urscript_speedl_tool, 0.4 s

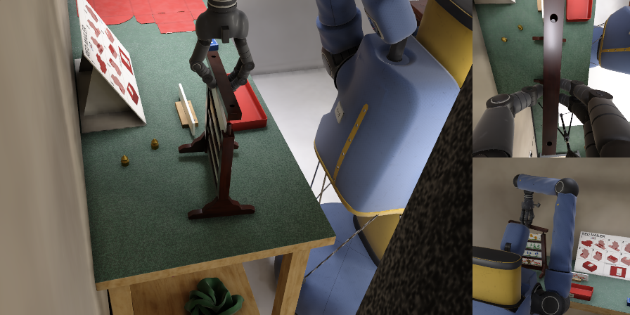R 8 655 986, 4 100 1, 98 -5 17, 24, tips 0 -24 177, 15 22 179, -15 23 178. Base. Camera 1010, 4 67 74, 100 -6 0

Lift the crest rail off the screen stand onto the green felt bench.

speedl(in_tool([-0.162, 0.110, 0.056, 0.02, -0.03, 0.67]), a=5)
rq_move(240)
set_thumb([0.000, 0.000, 0.000])
set_index([0.000, 0.000, 0.000])
set_middle([0.000, 0.000, 0.000])
set_base([0.000, 0.000, 0.000])
